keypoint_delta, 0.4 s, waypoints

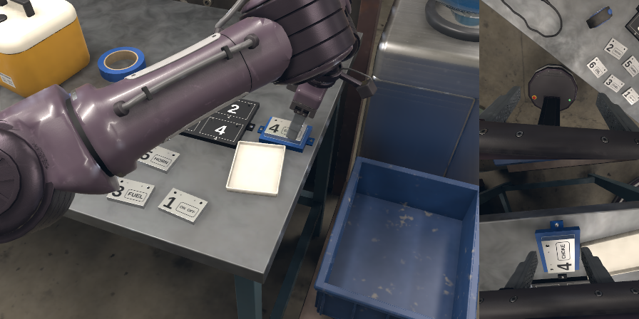R 89 637 702, -24 97 10, -38 0 -93, 63. L -479 374 599, 0 100 0, 98 0 19, 110. Camera 1536, -3 73 69, 100 4 0

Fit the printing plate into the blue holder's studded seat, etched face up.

R505442498500500499500500499 L500500499500499500500500500
